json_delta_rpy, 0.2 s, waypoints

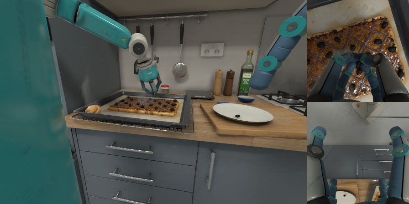R 285 55 216, 0 0 -100, 0 100 0, 126, tips 0 -73 123, 72 0 123, 0 72 123, -72 0 123. L 472 584 101, 46 20 -86, 85 -39 36, 8, tips 0 8 123, 7 0 123, 0 -13 123, -16 0 123. Camera 128 78 232, 53 79 -29, 83 -56 0

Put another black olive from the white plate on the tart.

{"right": {"position": {"x": 0.1, "y": -0.1, "z": 0.0}}, "left": {"position": {"x": -27.0, "y": 32.0, "z": -9.5}, "rotation": {"roll": -0.6, "pitch": 1.7, "yaw": 8.0}, "grip": 0.03, "thumb": {"thumb_x": 0.0, "thumb_y": -1.7, "thumb_z": -0.5}, "index": {"index_x": -2.7, "index_y": 0.0, "index_z": -1.8}, "middle": {"middle_x": 0.0, "middle_y": 1.8, "middle_z": -1.0}, "ring": {"ring_x": 2.5, "ring_y": 0.0, "ring_z": -0.9}}}
